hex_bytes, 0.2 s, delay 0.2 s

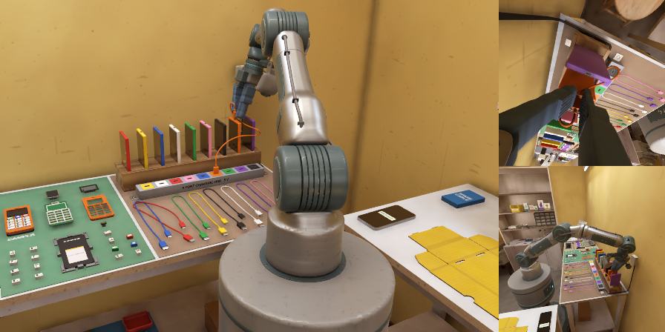R -20 444 1474, -27 94 -23, 56 -3 -83, 10. Base. Camera 622, 1 39 92, 100 -3 0

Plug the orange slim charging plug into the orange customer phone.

7FA7FB8277EC83B808FDA800800800
